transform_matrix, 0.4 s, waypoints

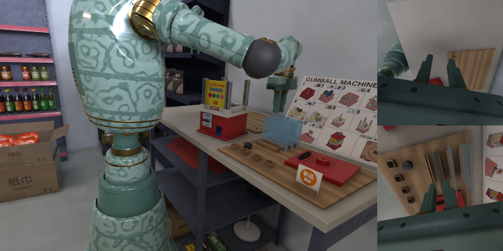R 490 -337 976, 0 0 -100, 100 6 0, 16. L 508 339 1187, 0 0 -100, 95 -30 0, 30. Base. Camera -174 -877 1143, 45 84 -29, 88 -47 3
right matrix: -0.062 0.998 0.002 0.490 0.998 0.062 0.003 -0.337 0.003 0.002 -1.000 0.976; gripper: 0.016
left matrix: 0.297 0.955 -0.002 0.508 0.955 -0.297 0.001 0.339 0.000 -0.002 -1.000 1.187; gripper: 0.030
base: 0.000 0.000 0.000

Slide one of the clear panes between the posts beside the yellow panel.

right matrix: -0.058 0.998 0.003 0.491 0.998 0.058 -0.003 -0.340 -0.003 0.003 -1.000 0.970
left matrix: 0.299 0.954 -0.002 0.507 0.954 -0.299 0.001 0.339 0.000 -0.002 -1.000 1.187
